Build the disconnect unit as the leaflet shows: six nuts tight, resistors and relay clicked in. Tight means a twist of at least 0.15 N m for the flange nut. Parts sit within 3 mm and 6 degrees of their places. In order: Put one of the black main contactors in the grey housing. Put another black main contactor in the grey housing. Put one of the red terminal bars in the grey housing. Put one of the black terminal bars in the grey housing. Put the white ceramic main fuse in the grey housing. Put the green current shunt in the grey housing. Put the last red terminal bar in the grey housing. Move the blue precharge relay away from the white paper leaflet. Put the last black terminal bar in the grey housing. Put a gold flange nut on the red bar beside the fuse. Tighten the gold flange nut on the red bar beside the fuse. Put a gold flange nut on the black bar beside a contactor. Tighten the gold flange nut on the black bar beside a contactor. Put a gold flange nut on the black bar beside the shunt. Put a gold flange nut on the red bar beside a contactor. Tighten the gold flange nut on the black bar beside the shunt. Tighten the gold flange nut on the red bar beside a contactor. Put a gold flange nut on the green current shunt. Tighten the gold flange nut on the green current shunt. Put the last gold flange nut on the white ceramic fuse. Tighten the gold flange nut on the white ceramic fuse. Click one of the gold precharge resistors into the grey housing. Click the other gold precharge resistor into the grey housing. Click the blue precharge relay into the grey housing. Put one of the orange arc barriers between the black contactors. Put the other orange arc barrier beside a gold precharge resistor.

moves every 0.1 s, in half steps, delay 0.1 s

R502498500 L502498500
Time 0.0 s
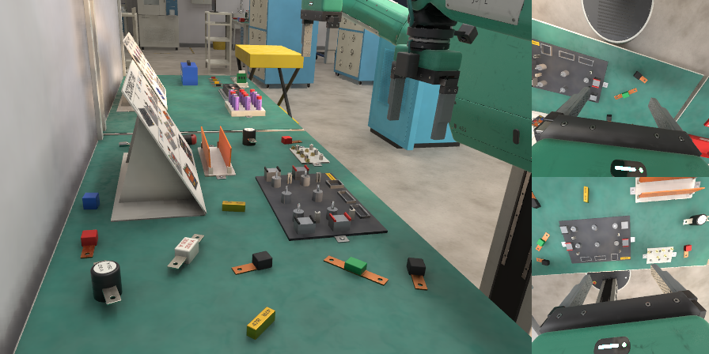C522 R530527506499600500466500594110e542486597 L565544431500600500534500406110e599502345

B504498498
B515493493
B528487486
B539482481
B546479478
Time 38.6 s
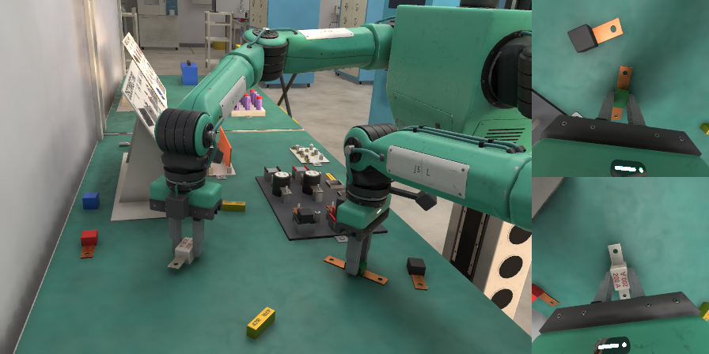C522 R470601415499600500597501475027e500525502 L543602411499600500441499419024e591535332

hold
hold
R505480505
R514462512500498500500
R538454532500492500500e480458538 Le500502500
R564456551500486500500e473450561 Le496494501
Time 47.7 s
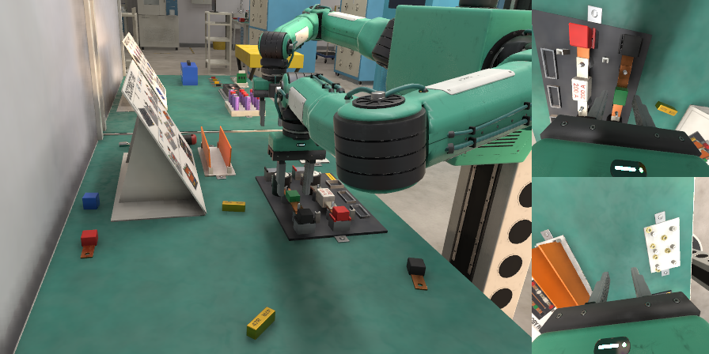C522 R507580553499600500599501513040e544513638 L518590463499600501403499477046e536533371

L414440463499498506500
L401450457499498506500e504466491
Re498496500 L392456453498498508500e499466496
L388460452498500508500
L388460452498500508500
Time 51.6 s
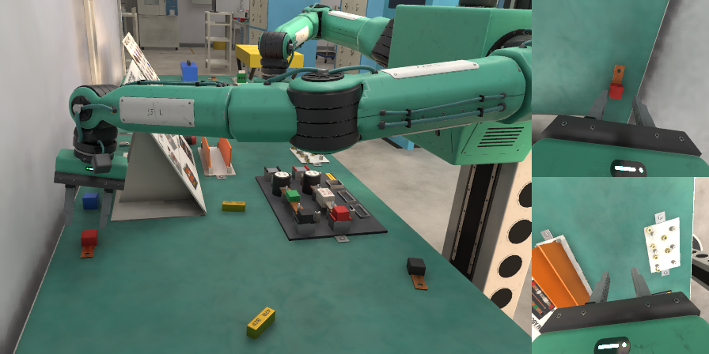C522 R507579553499600500599501513040e544512638 L423593425480598495406480473046e523532399

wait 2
L506508501498504500500
L507520504
L507530504
L504530499500502500500
L504520499
hold
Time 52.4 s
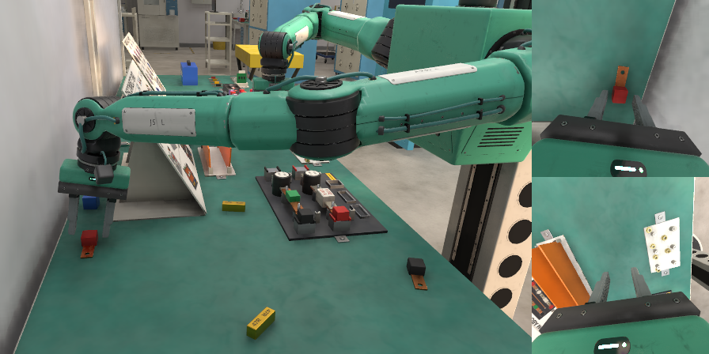C522 R507580553499600500599501513040e544512638 L423599425481598495405480476046e523535400

hold
hold
hold
L502498499500500500460
L502498499500500500460
L502498499500500500464
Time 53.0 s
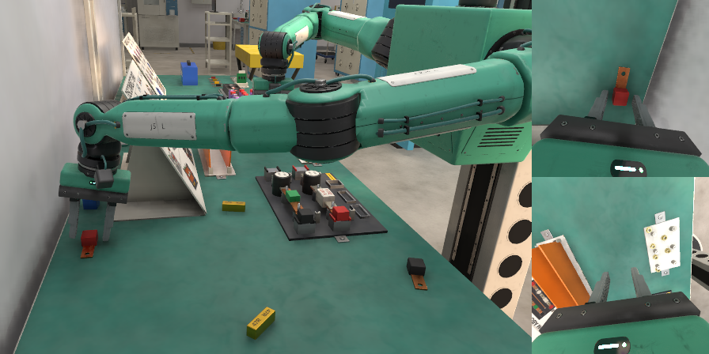C522 R507579553499600500599501513040e544512638 L424600426481598495405480476036e523535400

hold
hold
hold
L509480498
L519462498
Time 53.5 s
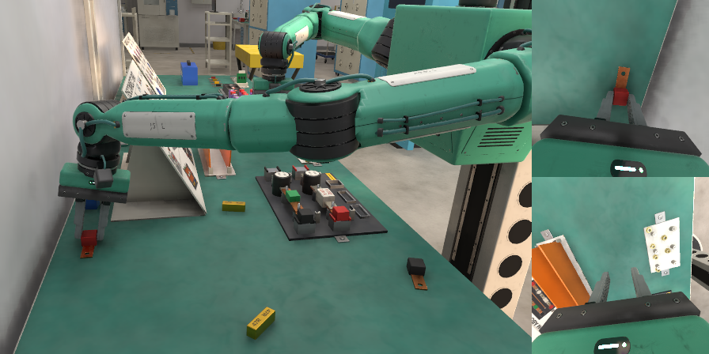C522 R507580553499600500599501513040e544512638 L424599426481598495405480476026e523535400

L551456502e518474436
L587462507502500499500
R504496499 L611474509503500497500
L620482513501500494500
L620490530501500494500e536496439
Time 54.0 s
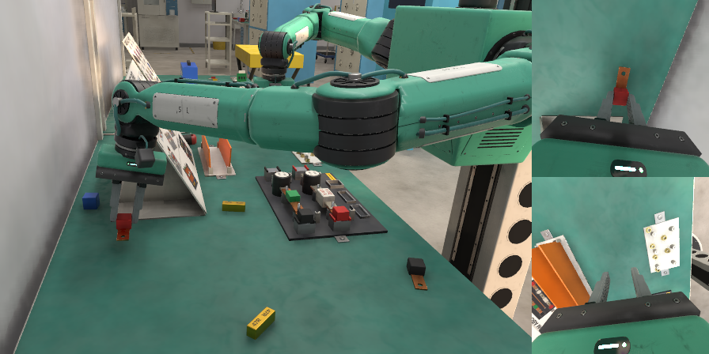C522 R507579553499600500599501513040e544513638 L443591427481598495405480476026e530530381

L616490547501500494500e527492457
L610488562501500494500e513494479
L602490572502502492500e503498495
L593488584502502492500e490500514
L586486593501500494500e480502530
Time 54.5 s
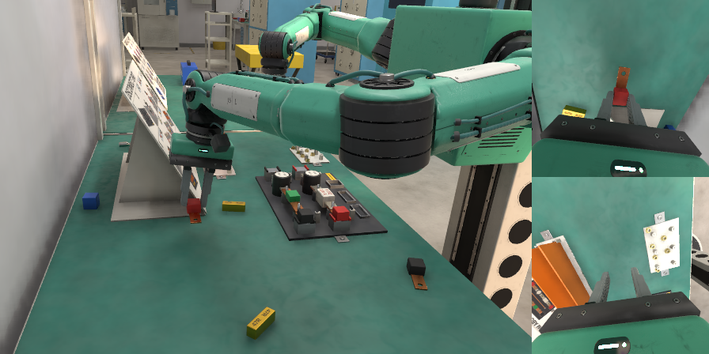C522 R507579554499600500599501513040e545513638 L471588442486599496404485476026e536528370

L583486599501500494500e474498541
L580488596502500492500
L577486597
L577486597501502494500
L579486600503502495500
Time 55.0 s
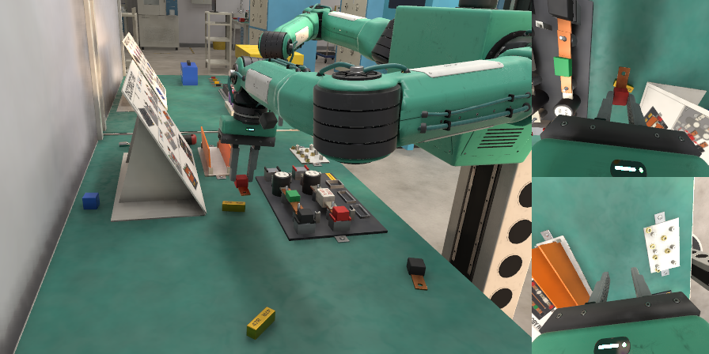C522 R507579553499600500599501513040e544513638 L492585468490599497403490476026e530528380

L577486597503500495500
L577486597501500494500e471498577
L577486597501500494500
L574488592501502494500
L571494587501502494500
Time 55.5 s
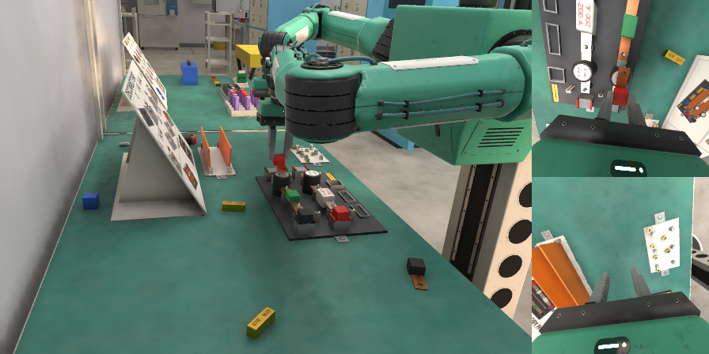C522 R507579554499600500599501513040e544512638 L513582495495600498403495477026e522528400

L565504580503500495500
L556514567503500497500
L536522540
L517524516
L505516503
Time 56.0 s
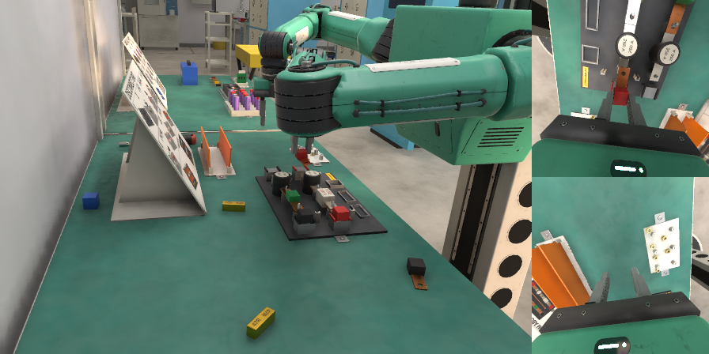C522 R507579554499600500599501513040e544512638 L526585512499600499403499477026e519532419

hold
hold
hold
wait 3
L502500499491500496500
L500502498485502494500
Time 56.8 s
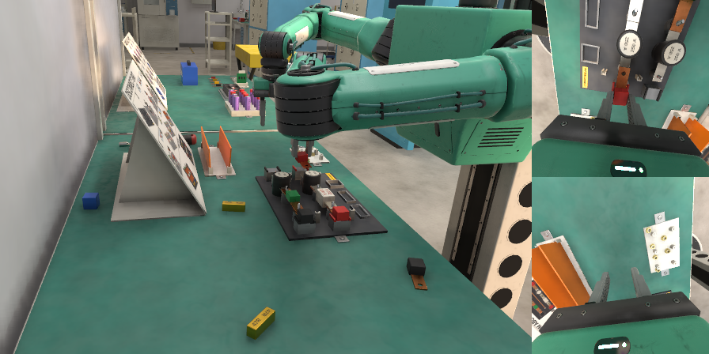C522 R507579553499600500599501513040e544512638 L526587512499600499403499477026e519534419

L502502499489502495500
hold
hold
hold
hold
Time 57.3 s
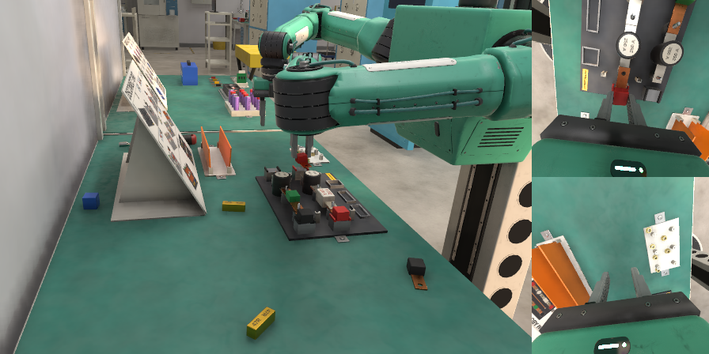C522 R507579553499600500599501513040e544512638 L526588512502600492402500478026e519533423

hold
hold
R497498520
R492498539
R491498545
R492498539
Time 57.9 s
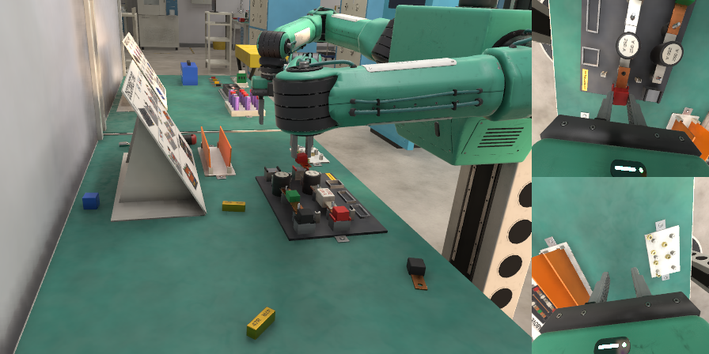C522 R506579559499600500599501513040e548515640 L526588512502600492402500478026e519533423

R497498522
hold
hold
hold
L502498500
L502500500
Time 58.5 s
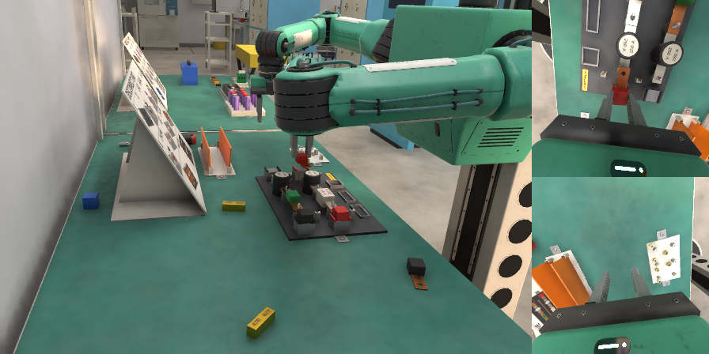C522 R504579563499600500599501513040e553517642 L526588512502600492402501478026e519533423

L502510499
L502522499500500502500
L500524498
L500518500
L502510499500500500500
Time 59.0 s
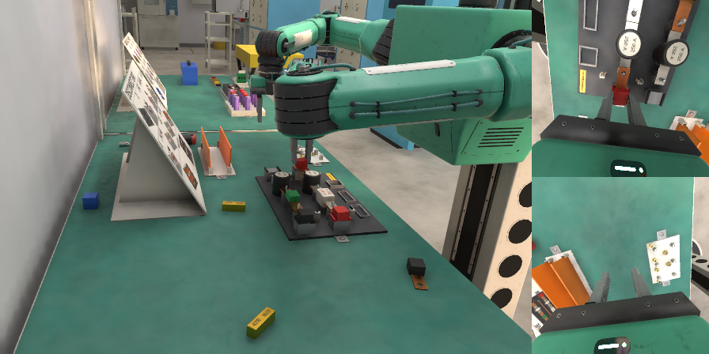C522 R505580563499600500599501513040e553517642 L526591512502600492402500478026e519535423

hold
hold
hold
L502504499500500500522
hold
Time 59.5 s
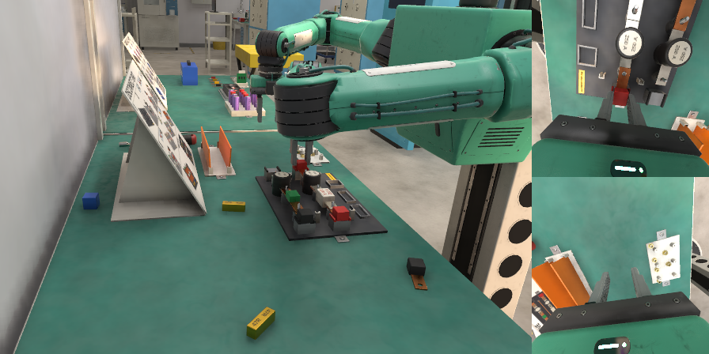C522 R505580563499600500599501513040e553517642 L526592512501600492402500478025e519535423

hold
hold
L502484499e498484501
L500464498
L490450483504498501500
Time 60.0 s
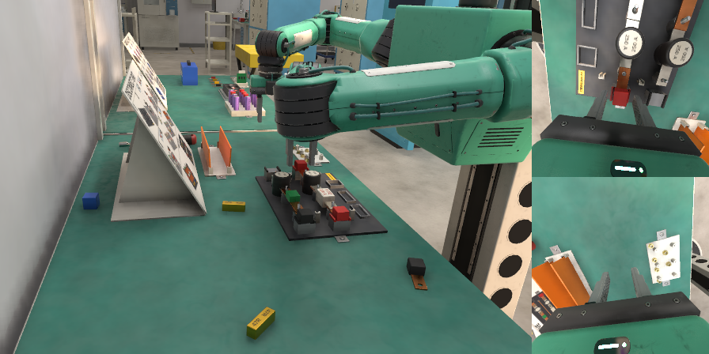C522 R505580563499600500599501513040e553517642 L526592512501600492402500478047e519534423

L472448456510494502500
L452460426516492504500
L440480407521490505500
L433494397523490506500
L431498395525488508500
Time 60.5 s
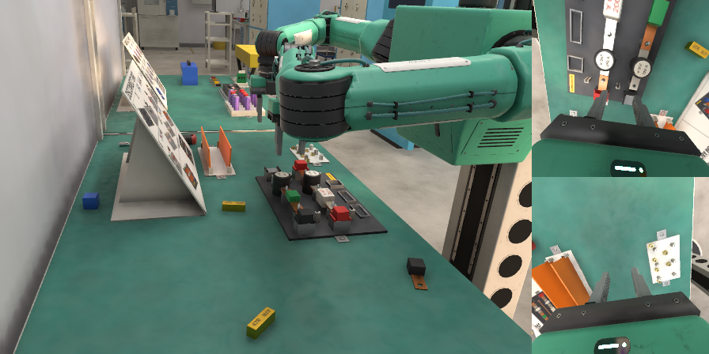C522 R505579563499600500599501513040e553517642 L516582498499600503404500473047e521531404

L433500397523488508500
L429500396523488508500
L427498396522488510500
L429500394524488510500e571518404
L429500396524488512500e569516418
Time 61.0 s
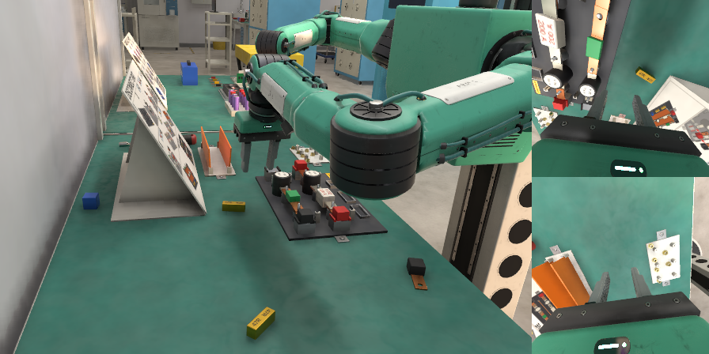C522 R505579563499600500599501513040e554518642 L497582470490597524407500463047e537537371

L426500399522488512500
L417502410522488512500
L408506422522488512500
L402510439521488513500
L396514456521486513500e498526510
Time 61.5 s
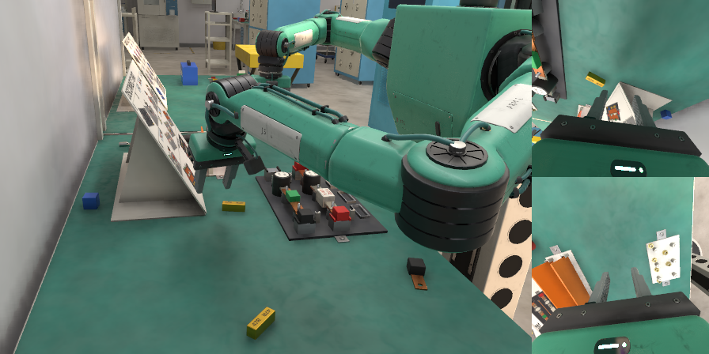C522 R505579563499600500599501513040e554517642 L475582445478588543412500453047e552543355

L394518478519488513500e478528530
L393520499516488512500e464528547
L397522516514490512500e457530559
L403522528512490509500e452526569
L406524532512490509500e451524574
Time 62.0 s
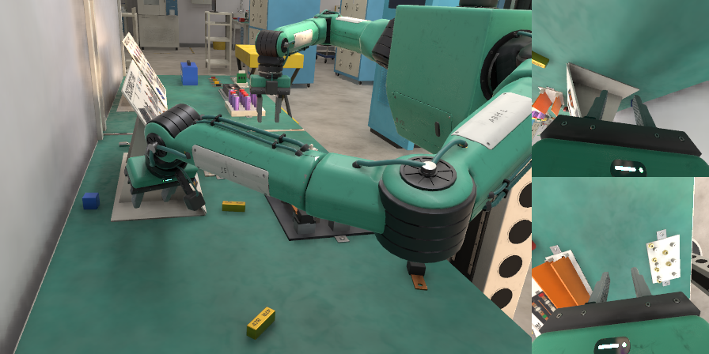C522 R504579563499600500599501513040e554517642 L446587440464576553417500444047e547550363

L407520535510492509500e449518582
L423518530508492508500e457514574
L447510524507494506500
L472504514503496505500
L490500508
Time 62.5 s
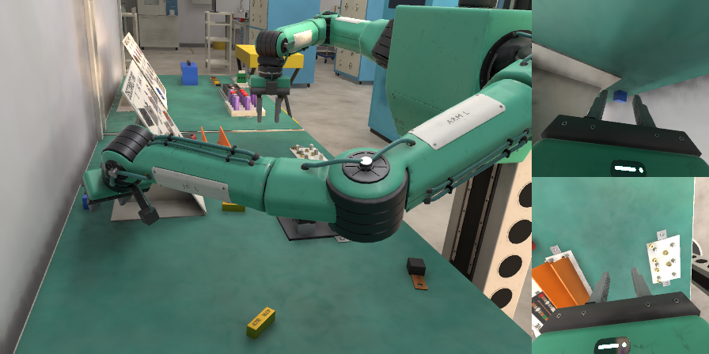C522 R504580563499600500599501513040e554518642 L424593447456569557421500438047e536554381

hold
hold
hold
hold
L503496503
hold
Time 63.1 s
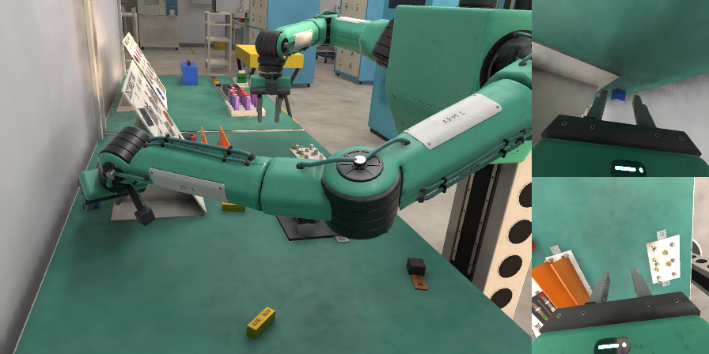C522 R505579563499600500599501513040e554518642 L422594448454568557422500438047e535554383

hold
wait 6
L503498497
hold
hold
hold
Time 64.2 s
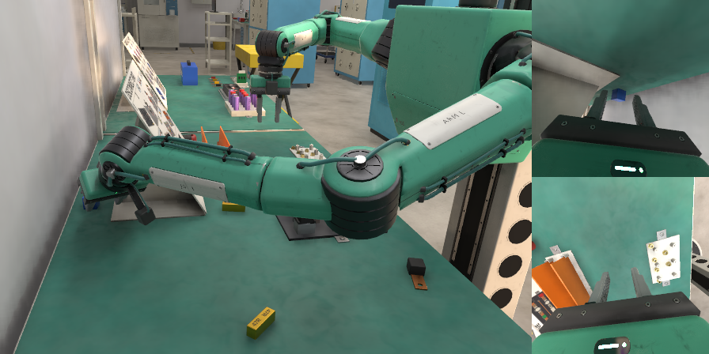C522 R505580563499600500599501513040e554518642 L422593448454568557422499438047e535554383

L490504514
L478508530
L467512541
L465514543502500500500
L467514541
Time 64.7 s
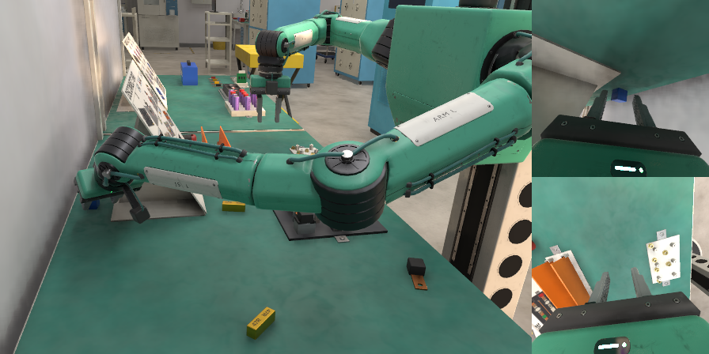C522 R505580563499600500599501513040e554518642 L418595453454568557422500438047e531554391

L471512536500500500500
L477510527
L485508521
hold
L501498502
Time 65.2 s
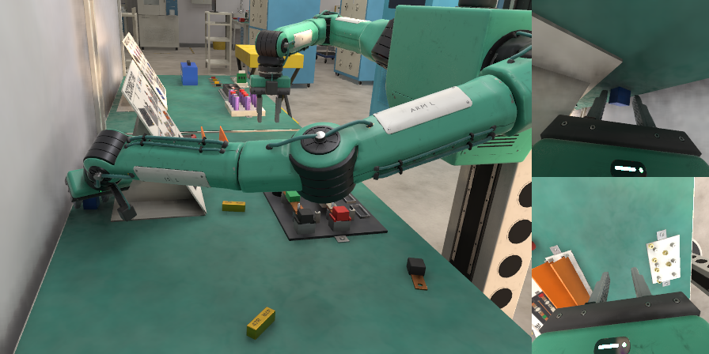C522 R505580563499600500599501513040e554518642 L410599463455568558421500438047e525553408

hold
hold
L504498499500500500460
L504498499500500500460
L502498499500500500461
